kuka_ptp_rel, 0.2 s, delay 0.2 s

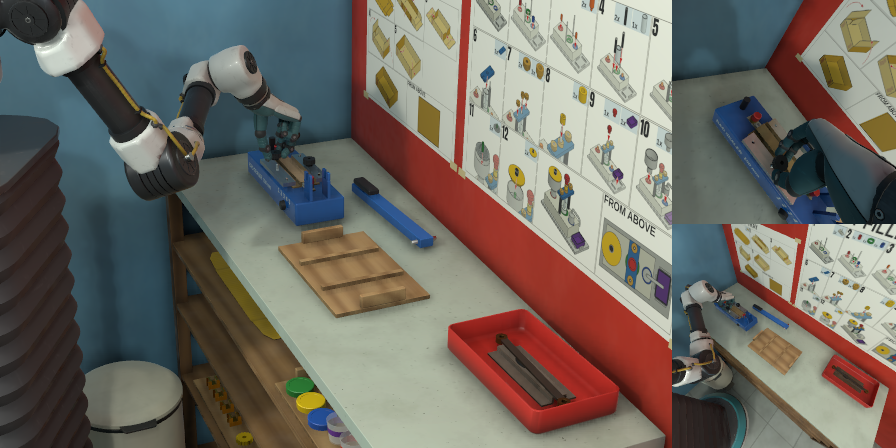R joints 14 24 92 0 -78 41, 495 -438 100, 0 0 -100, 75 -66 0, 17, tips 15 30 124, 24 62 125, 6 62 125, -10 43 56, -22 42 51. Torso joints 431. Base. Camera -1464 -777 859, 90 10 -42, 11 -99 0

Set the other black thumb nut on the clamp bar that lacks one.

PTP_REL {A1 -0.02, A2 0.01, A3 0.05, A4 0.01, A5 -0.03, A6 0.01}
GRIP(2.0)
SET_base({forward 0.1, left 0.1, turn_left 0.04})
